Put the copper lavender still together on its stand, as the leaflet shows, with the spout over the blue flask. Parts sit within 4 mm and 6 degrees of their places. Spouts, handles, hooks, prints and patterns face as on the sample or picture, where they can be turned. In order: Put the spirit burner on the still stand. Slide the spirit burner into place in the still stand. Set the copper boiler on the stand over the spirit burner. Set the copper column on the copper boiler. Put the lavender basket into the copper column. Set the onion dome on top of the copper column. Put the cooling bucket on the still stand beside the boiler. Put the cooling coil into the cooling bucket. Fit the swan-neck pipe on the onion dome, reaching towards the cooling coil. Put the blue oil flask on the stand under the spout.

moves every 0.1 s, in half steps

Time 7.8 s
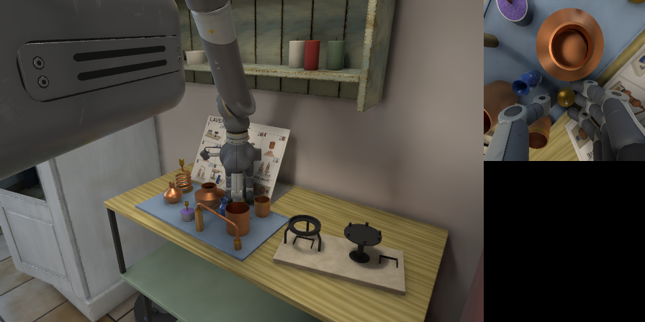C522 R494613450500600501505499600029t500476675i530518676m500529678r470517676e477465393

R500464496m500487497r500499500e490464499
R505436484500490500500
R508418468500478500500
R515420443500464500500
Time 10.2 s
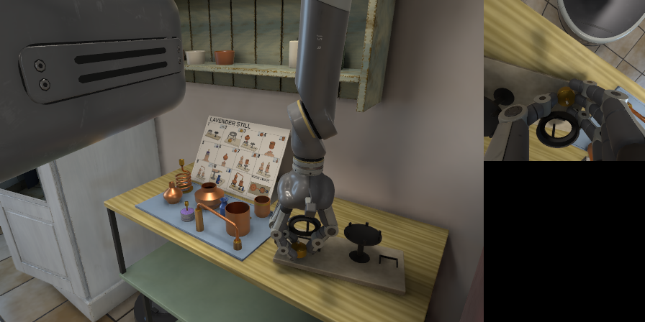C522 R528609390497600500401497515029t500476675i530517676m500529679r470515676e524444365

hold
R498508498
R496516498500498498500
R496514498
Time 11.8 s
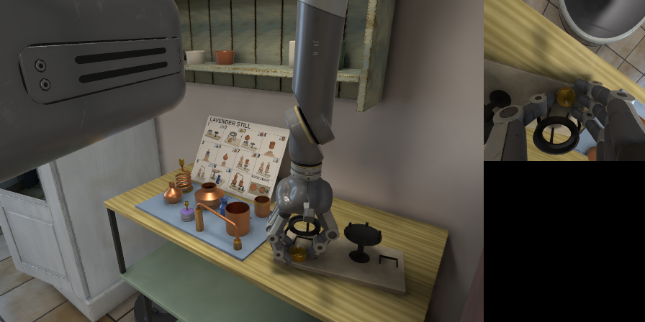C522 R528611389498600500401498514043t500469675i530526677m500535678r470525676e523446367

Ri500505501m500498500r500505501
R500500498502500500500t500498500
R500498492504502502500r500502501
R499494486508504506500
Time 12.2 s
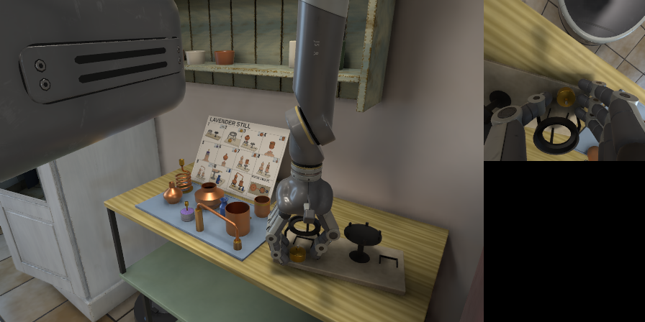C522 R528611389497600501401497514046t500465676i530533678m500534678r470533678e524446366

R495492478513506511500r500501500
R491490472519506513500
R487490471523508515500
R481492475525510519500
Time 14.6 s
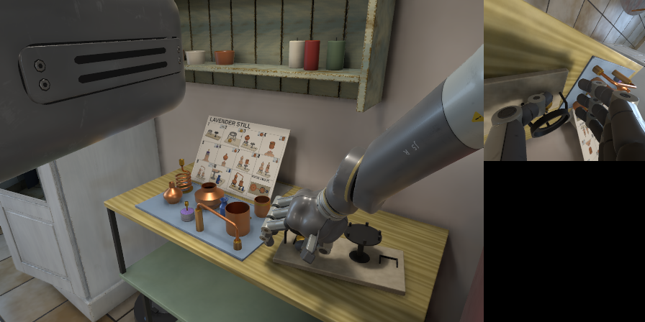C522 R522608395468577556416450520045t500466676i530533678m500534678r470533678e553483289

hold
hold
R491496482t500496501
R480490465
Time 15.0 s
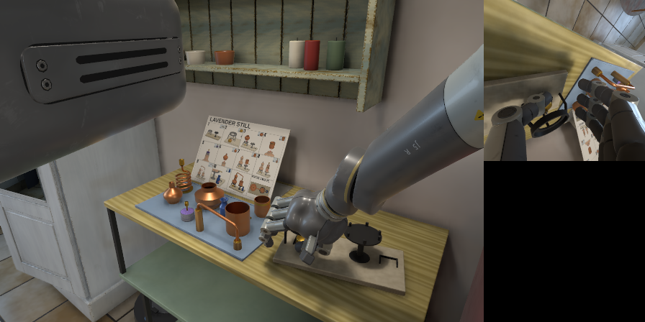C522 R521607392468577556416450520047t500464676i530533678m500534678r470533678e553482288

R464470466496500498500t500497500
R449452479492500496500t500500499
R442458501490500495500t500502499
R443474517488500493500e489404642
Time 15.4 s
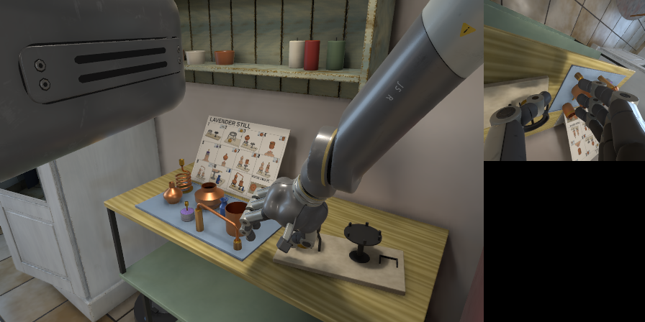C522 R510599389471580552414454523047t500463676i530533678m500534678r470533678e554462302

R447484521488500493500e475426641
R447486523488500493500t500499500i500502500m500501500r500501500e463436636
R448484535486500493500t500491500i500510500m500509500r500510500e453444626
R453480550486500491500t500482500i500518500m500518500r500518500e437442631
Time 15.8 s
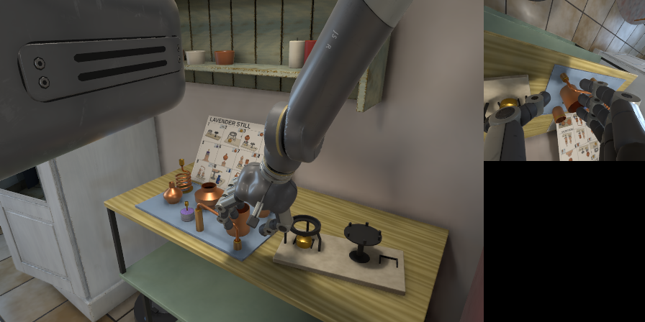C522 R499596396475586544412461527056t500460676i530539678m500539678r470539678e547448330

R455480556484498491500t500476500i500524500m500524500r500524500
R457482562484500491500t500481500r500518500
R461480566484500491500
R464478568482500491500
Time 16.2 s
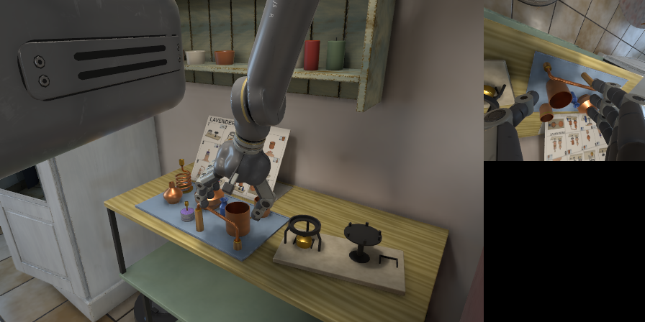C522 R491592407480591535410469530095t500440676i530559678m500559678r470559678e528436357

R466478570482500491500
R464480576483500489500
R466480578483500489500
R466480580483500489500
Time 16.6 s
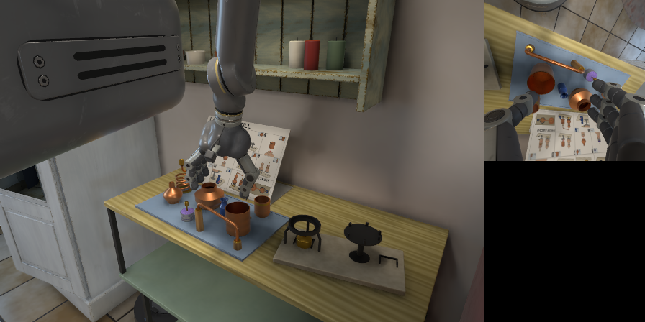C522 R483587426488597521408481534098t500438676i530560678m500560678r470560678e501428375

R461484594481500489500e377504558
R457492606477500487500e381530556
R459516600479500485500
R464538586483500487500
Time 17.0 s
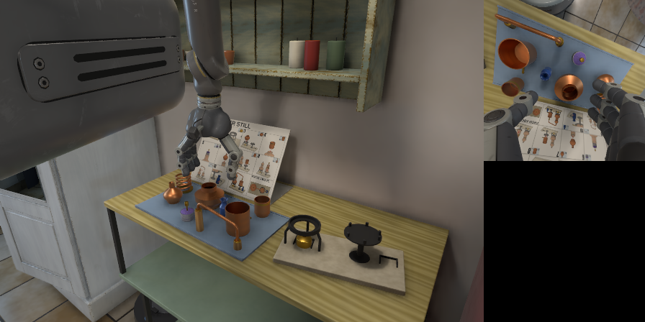C522 R474588447497600506407495536098t500438676i530560678m500560678r470560678e477434387

R477548553486500491500
R493544522492500496500
R502526504498500498500
R500508500
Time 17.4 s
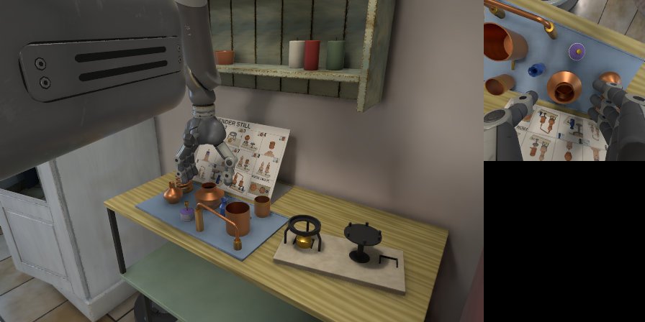C522 R472596452500600500407500536098t500438676i530560678m500560678r470560678e469448393

R500500500
hold
hold
hold
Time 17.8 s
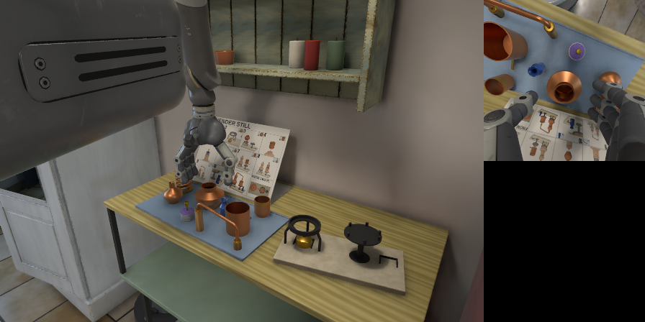C522 R472596452500600500407500536098t500438676i530560678m500560678r470560678e469448392

R500520500
R500540500
R500552498
R500550500
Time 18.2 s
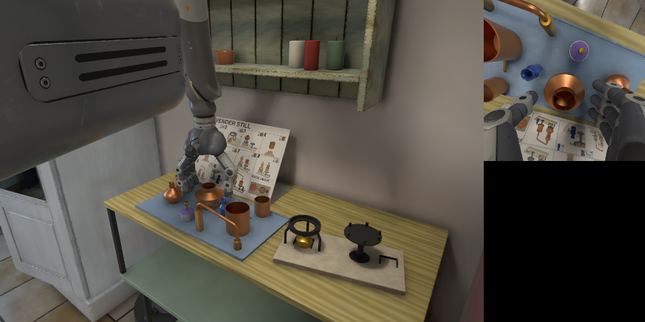C522 R472604452500600500407500536098t500438676i530560678m500560678r470560678e469454394

R500540500
R500524500
R500512500
hold
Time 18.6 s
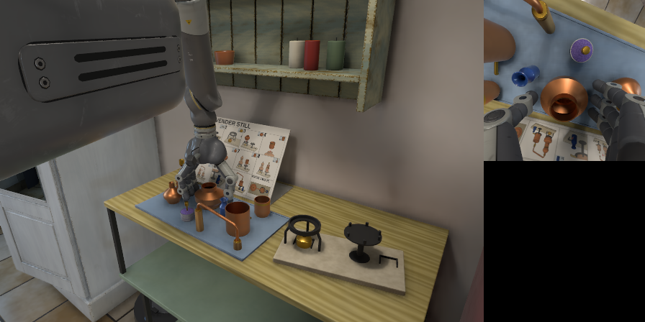C522 R472609452500600500407500536098t500438676i530560678m500560678r470560678e469460394

hold
Rt500506500i500496500m500496500r500496500
Rt500514500i500488500m500489500r500488500
Rt500513500i500488500m500489500r500488500
Rt500508500i500489500m500488500r500489500
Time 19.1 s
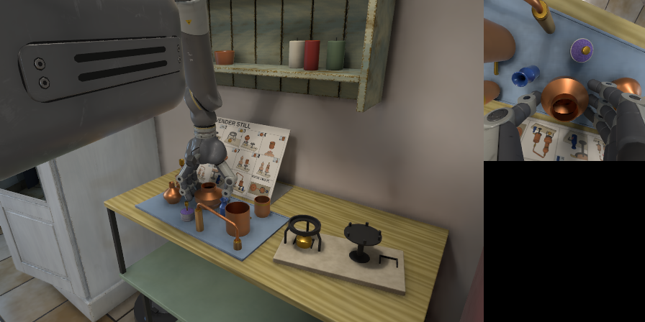C522 R472609452500600500407500536082t500447676i530549678m500552678r470549678e469460394

Rt500496500i500501500m500500499r500501500
Rt500501500i500501500m500498500r500501500
Rt500507500i500499500m500496500r500499500
Rt500509500m500495500
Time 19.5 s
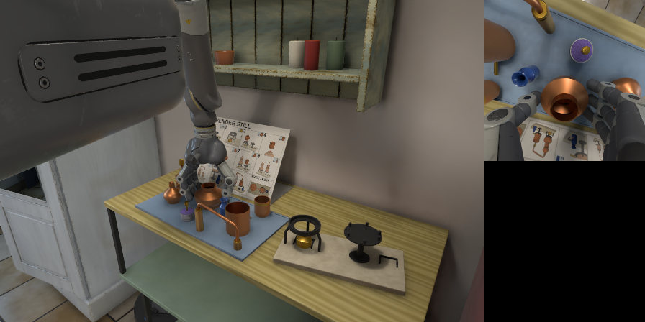C522 R472609452500600500407500536082t500447676i530548678m500552678r470548678e469460394

Rt500513498i500492499m500490499r500492499
Rt500512498i500493499m500488499r500493499
Rt500512498i500493499m500486499r500493499
Rt500513499m500485499
Ri500495500
R500496500
R500480500
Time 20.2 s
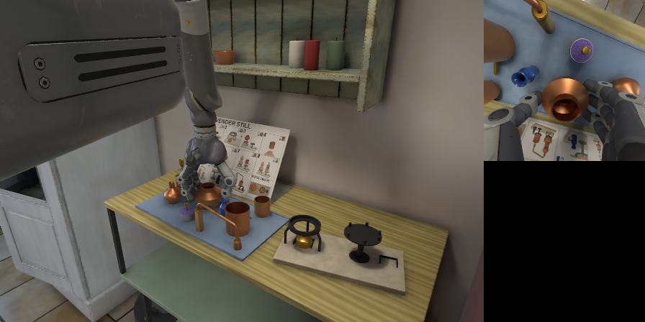C522 R472609452500600500407500536079t500449676i530543678m500552678r470543678e469460394

R502458498
R510432493
R521414481
R544414464
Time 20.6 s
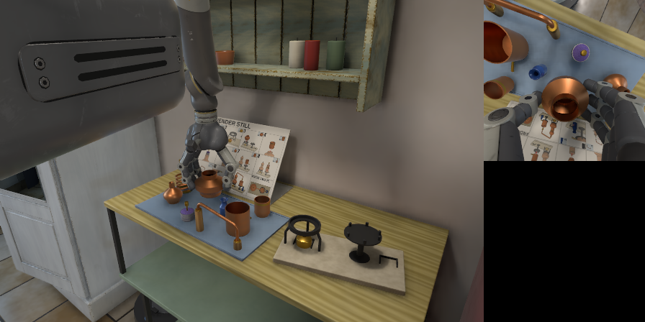C522 R474596450500600501407500536079t500449676i530543678m500552678r470543678e471447392

R565428445
R580456432
R586478426
R590492425
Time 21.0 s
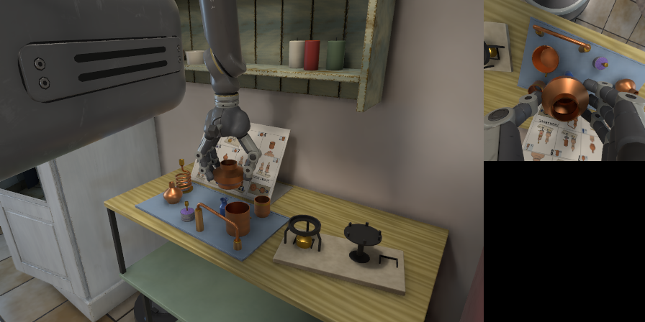C522 R491586436500600501407500536079t500449676i530543678m500552678r470543678e483432385

R590498425
R590500423e562484469
R588500422e562486465
R588500424e566490461
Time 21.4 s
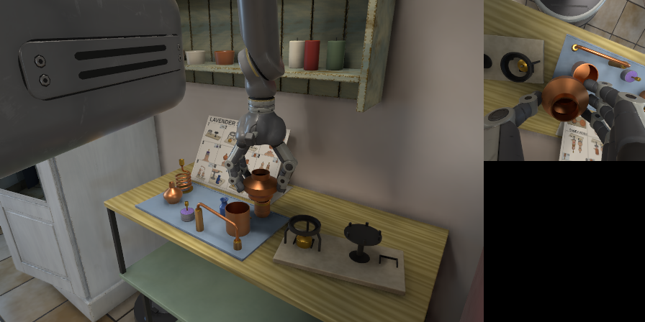C522 R511586419500600501407499536079t500449676i530543678m500552678r470543678e497428377

R588502424e566494457
R582504430e560498459
R569508439e554504465
R548512458e537510478
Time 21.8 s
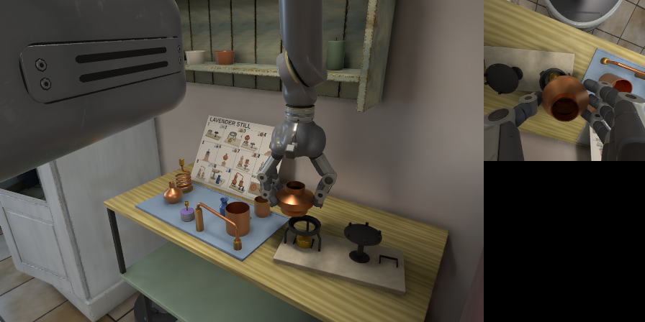C522 R528587404500600501407499536079t500449676i530543678m500552678r470543678e511428368

R529516475e522516491
R513512489e510512499
Re502502500
hold
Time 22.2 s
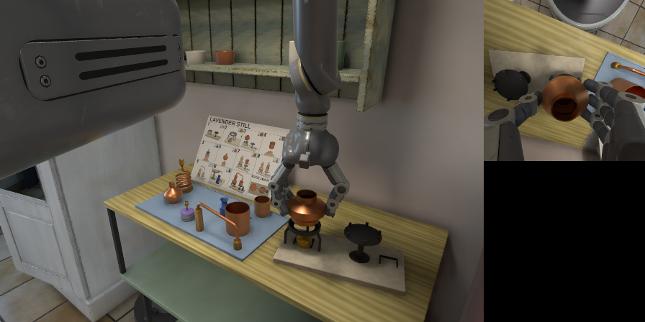C522 R532590401500600500407499536079t500449676i530543678m500552678r470543678e515430367

hold
R500502502
R500506502
R500508500
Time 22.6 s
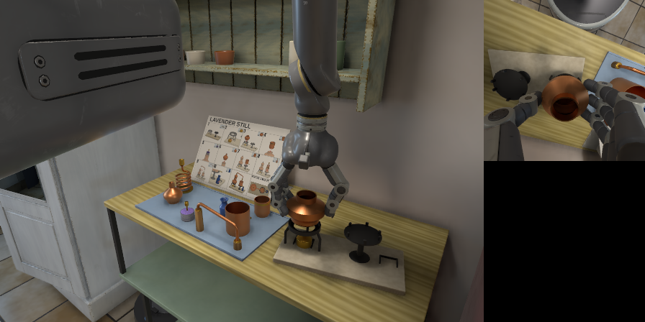C522 R532591401500600500407500536079t500449676i530543678m500552678r470542678e515430367

R500508500
R500510500
R500510500
R500510500
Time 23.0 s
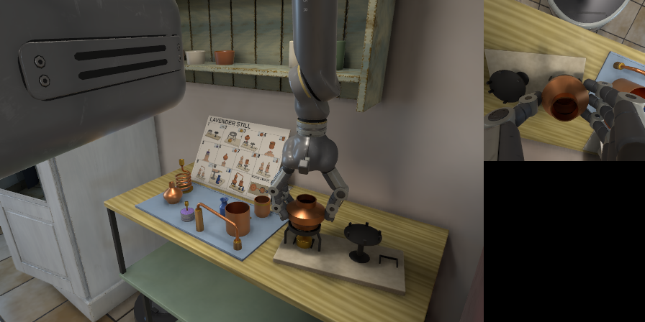C522 R532593401500600500407500536079t500449676i530543678m500552678r470542678e515433368

R500508500
hold
R500500500
hold
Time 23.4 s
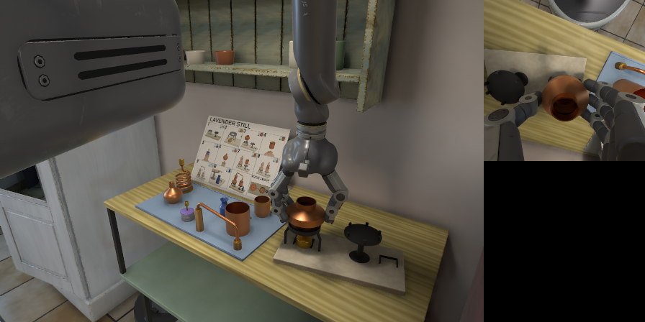C522 R532595401500600500407500536079t500449676i530543678m500552678r470542678e515434369

hold
R500502500t500510499i500497499m500489499r500498500
Rt500503500i500499500m500496500r500499500
Rt500499500i500501500m500501500r500501500
Rt500498500i500502500m500502500r500502500
Rt500497500i500503500m500503500r500504500
Rt500496500i500504500m500504500r500505500
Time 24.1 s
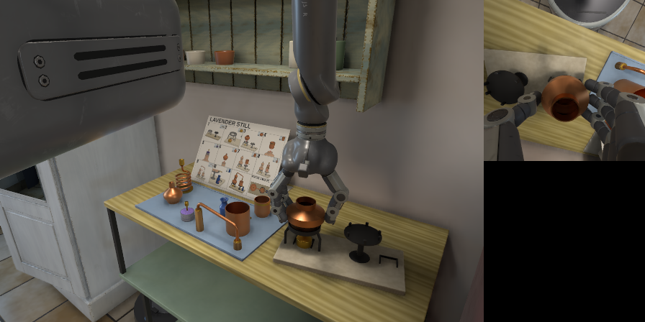C522 R532595401500600500407500536084t500447676i530545678m500554678r470544678e515434369

Rt500489500i500514500m500510500r500515500
Rt500492500m500507500
Rt500495500m500502500
Rm500498500
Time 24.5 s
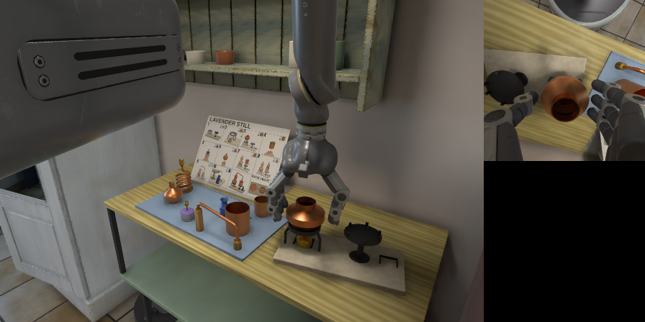C522 R532595401500600500407500536099t500439676i530558678m500561678r470559678e515434369

R500496500
R500482500
R500462500
R498438504
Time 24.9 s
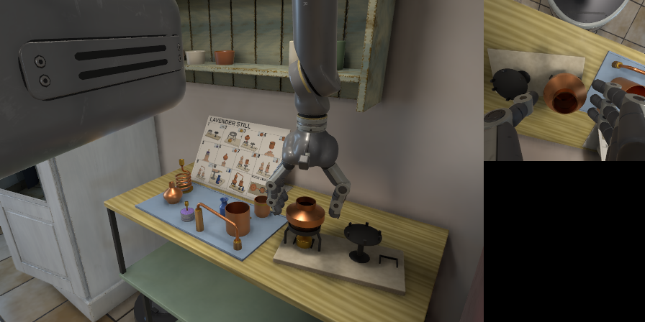C522 R532591401500600500407500536098t500439676i530559678m500560678r470559678e515430367

R495424514t500505500i500495501m500497500r500495501
R488444543500502500500t500513500i500488501m500489500r500487501
R476478573498506500500t500512500i500488500m500489500e460500530
R463516588498508500500i500489500m500489500r500488500e457536552
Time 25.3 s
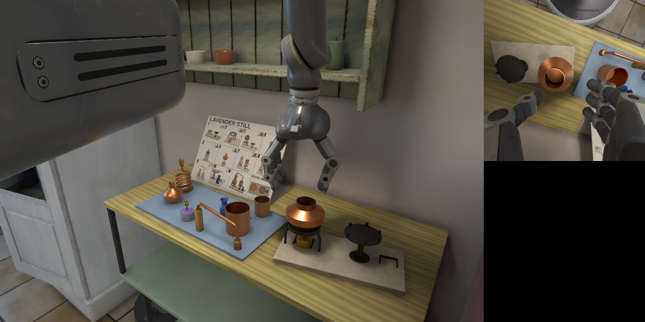C522 R530579410500600500408500538081t500448676i530549679m500552678r470549679e509423368

R453544590500508500500t500508500i500495500m500488500r500495500e461558558
R446556581500506500500t500504500i500495500m500495500r500495500e459566558
R440556577500506500500t500504500i500495500m500495500r500495500
R440552567502506500500t500505500m500497500
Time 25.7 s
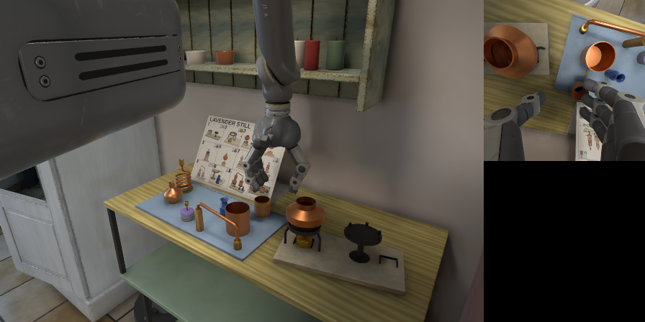C522 R518590429500600499410500543066t500453676i530542679m500543678r470542679e500437380

R449548553502504500500t500503499i500499499m500498499r500499499
R468540534502504498500t500507499i500497499m500495499r500497499
R483532519t500502500i500498500m500499500r500499500
R494518508t500505500i500496500m500497500r500497500
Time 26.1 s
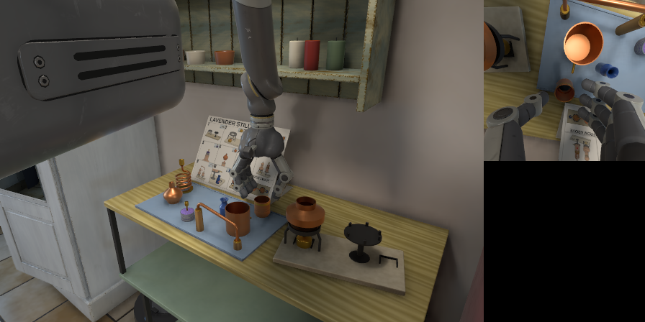C522 R510600438500600500411501546057t500459676i530539678m500539678r470539678e493447386

Rt500499500i500501500m500501500r500501500
Rt500499500i500501500m500501500r500501500
hold
R500502500
R500516500
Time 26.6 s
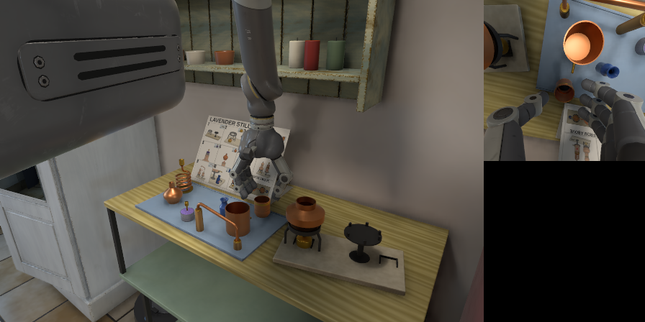C522 R510600438500600500411500546057t500459676i530539678m500539678r470539678e494448386

R500532500
R500542500
R500542502
R500532500
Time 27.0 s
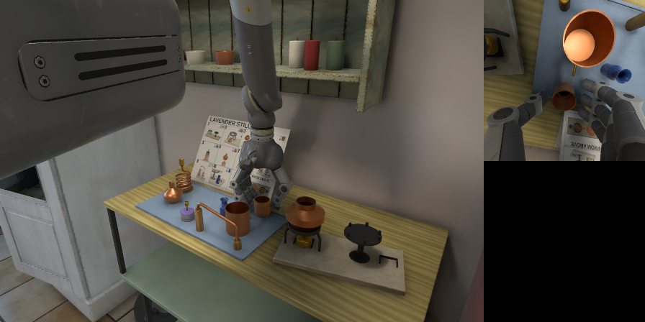C522 R510607438500600500411500546057t500459676i530539678m500539678r470539678e494456387

R500522500
hold
hold
R500500500
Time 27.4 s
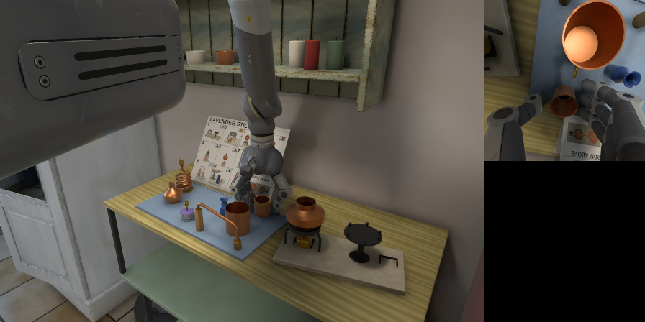C522 R510611438500600500411500546057t500459676i530539678m500539678r470539678e494458388

Rt500504500i500496500m500496500r500496500
R500500500t500512500i500488500m500488500r500488500
Ri500488500r500488500
Rt500512500i500489500m500488500r500488500
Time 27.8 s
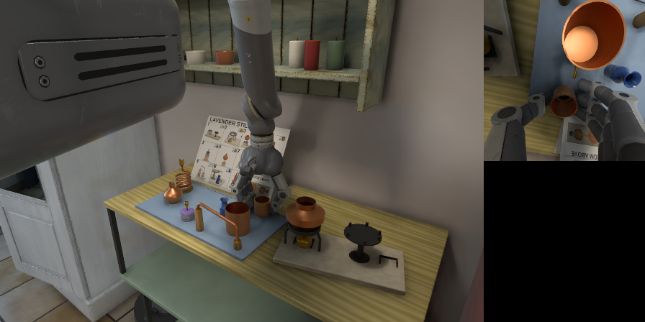C522 R510612438500600500411500546045t500465676i530532678m500533678r470532678e494458388

Rt500501500i500501500m500501500r500501500
Rt500504498i500501499m500498499r500501499
Rt500509497i500499499m500495498r500500499
Rt500510497m500493498r500497499
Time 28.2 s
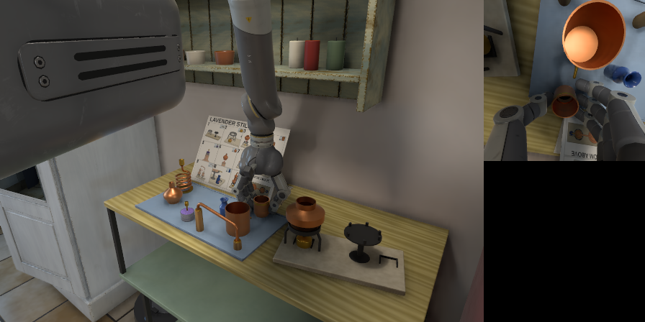C522 R510612438500600500411500546039t500469675i530528677m500532678r470528677e494458388

Rt500511497i500495499m500490498r500495499
Ri500495499m500489497r500495499
Rm500488497
Rm500487497
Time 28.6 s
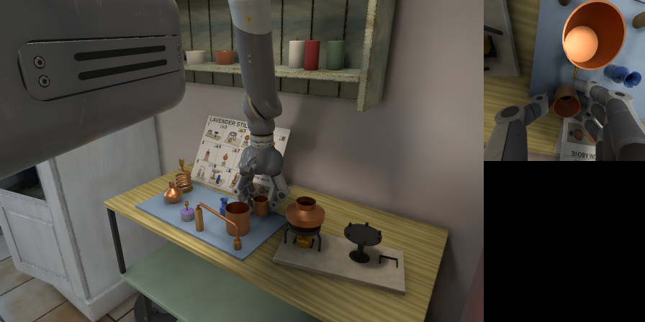C522 R510611438500600500411500546038t500471675i530522676m500533678r470523676e494458388

Rt500509498r500498500
R500496500i500499500
R500480500
R500460498
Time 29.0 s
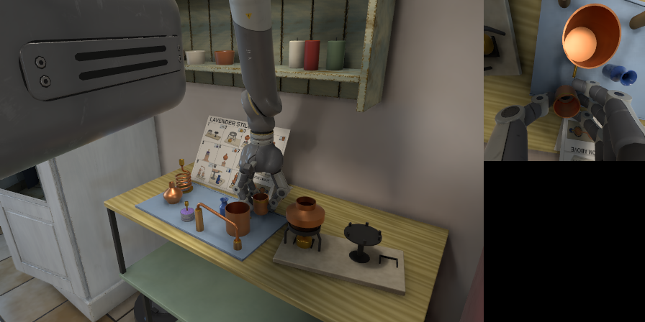C522 R510609438500600501411500546038t500471675i530522676m500533678r470521676e494457387

R502432494500500502500t500510497i500499500m500485497
R507410490
R515396481500500502500
R522394465
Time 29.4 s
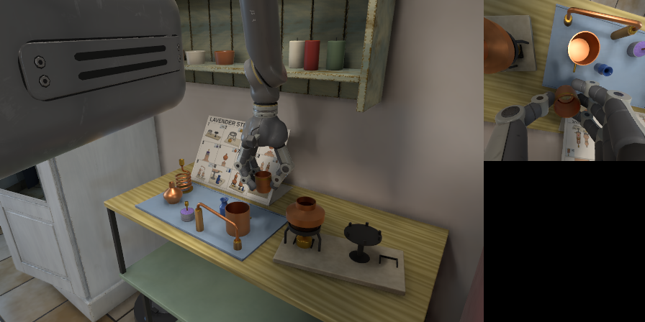C522 R511592435500600501411499546038t500472675i530521676m500533679r470521676e496440383

R535414442500500502500
R548440420500500504500
R559464407e547448444
R563478403e547462446
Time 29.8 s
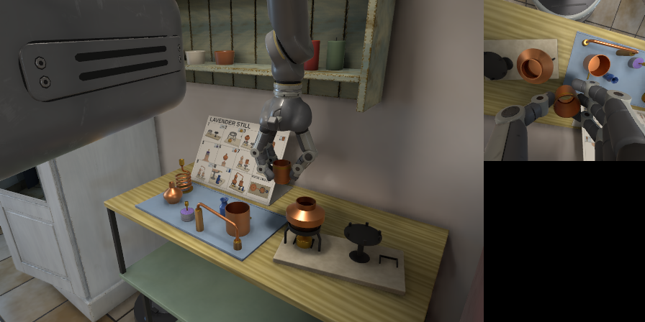C522 R521577419498600502411498546038t500472675i530521676m500533679r470521676e503423371

R557488409500500502500e549472446
R548492420e545482452
R535506444e532496472
R520518469e521510489
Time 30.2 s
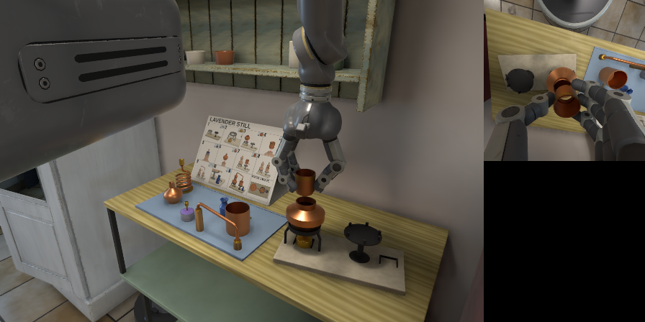C522 R532577401497600502411496546038t500472675i530521676m500533679r470521676e513419361

R507514488e510510499
Re502504502
hold
hold
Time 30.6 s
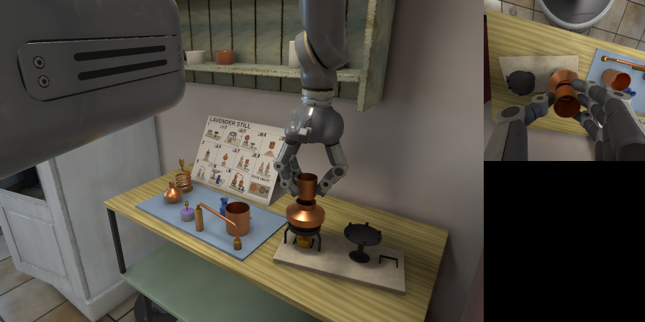C522 R533578401497600502411497546038t500472675i530521676m500533679r470521676e514420361

R500504500500500502500
R502508500
R502510498
R500510500
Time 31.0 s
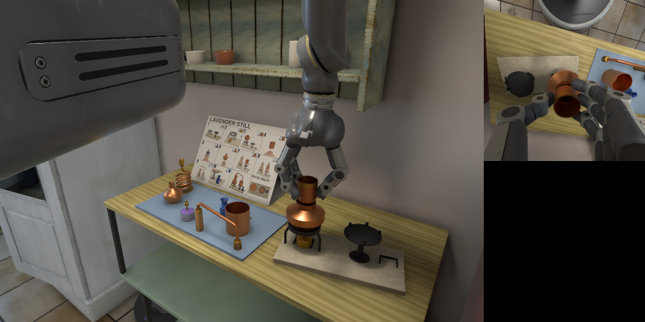C522 R533580401496600502411496546038t500472675i530521676m500533679r470521676e515422361

R500512500
R500512500
R500512500
R500512500
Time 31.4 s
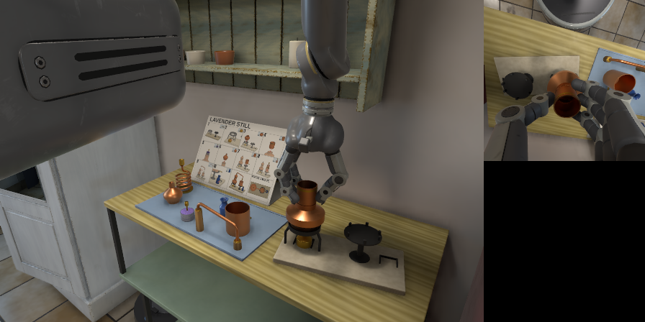C522 R533583401496600502411496546038t500472675i530521676m500533679r470521676e516424362

hold
Rt500509498i500499500m500484496r500499500
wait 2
Rt500506499i500505502m500487497r500505502
R500502500t500491505i500526506m500505503r500526506
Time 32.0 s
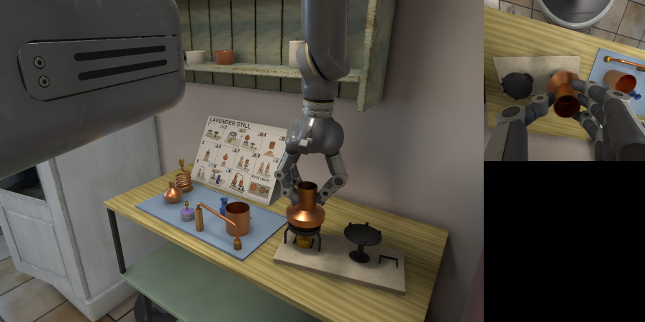C522 R533583401496600502411496546038t500471676i530521677m500533679r470521677e516425362

Rt500463507i500563503m500525504r500562503
Rt500446503i500587486m500549501r500586486
Rt500450497i500567481m500550496r500567481
Rt500467494i500535484
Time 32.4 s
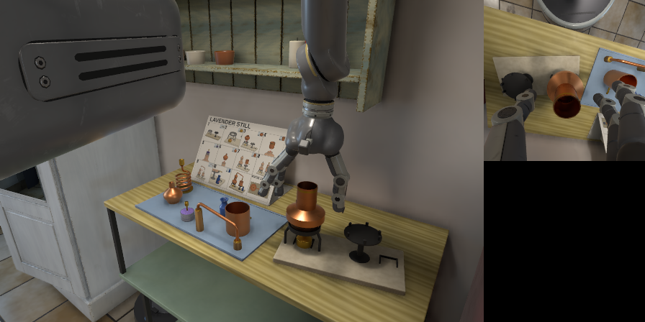C522 R533584401496600502411496546127t500426682i530604672m500576682r470604672e516425362

Rt500483495i500516489r500516489
Rt500491497i500513490r500512491
Rt500493497
R500490500t500497498m500501500r500506495
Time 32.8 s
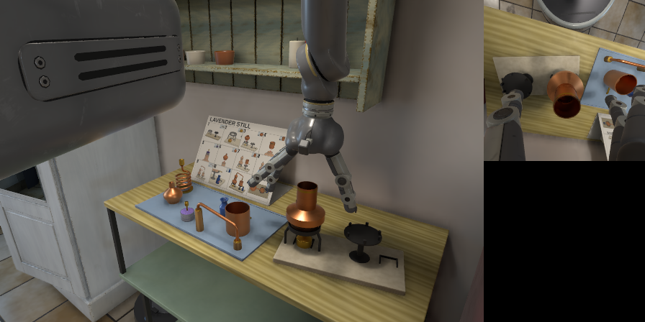C522 R533583401496600502411496546152t500409677i530623658m500589678r470622659e516425362

R500472500
R496446504
R489422509t500499500
R470424529500496500500
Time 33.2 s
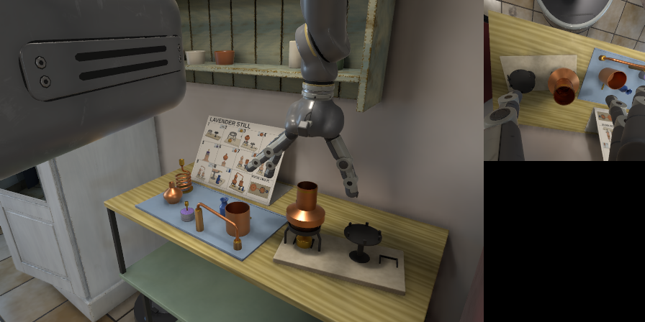C522 R532572402496600502411496546152t500408676i530624657m500590678r470625657e513416359

R445452557500494500500e449472519
R426488578498492502500t500510500m500492500e446502545
R421518586498492500500t500512500m500488500
R422536580500492500500t500511500m500489500
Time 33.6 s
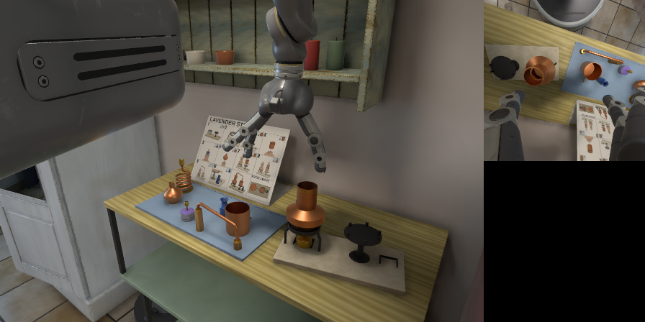C522 R520567415496600502409496541149t500413677i530625657m500585679r470625657e502415367

R420544574500492500500t500509499m500490499
R416546568502492500500t500508499m500489499
R409548561502492500500t500507500m500489500
R403548547502492500500t500506500m500488500
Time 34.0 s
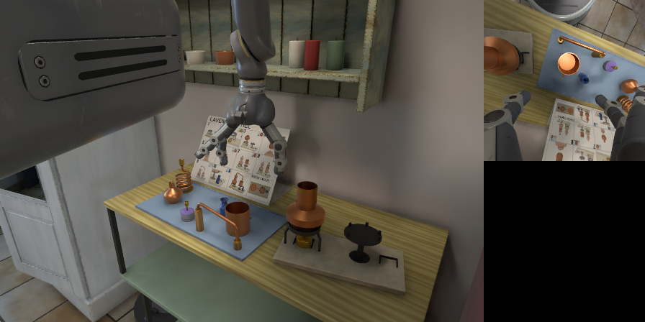C522 R499578432496600501406496535120t500425676i530625657m500569678r470625657e492426379

R398548533502492498500t500507500m500487500
R393548517502494498500t500508500m500488500
R392546500500494500500t500508499m500488500
R398544491500492500500t500508499m500488500
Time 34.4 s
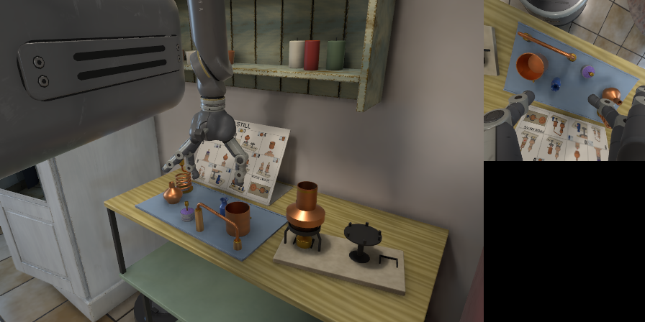C522 R476589436497600501405497530097t500433676i530625657m500554678r470625657e477434387

R408542489502494500500t500509500m500488500
R428538490502496500500t500509500m500488500
R454534492t500510500m500488500
R478522497500498500500t500510500m500488500
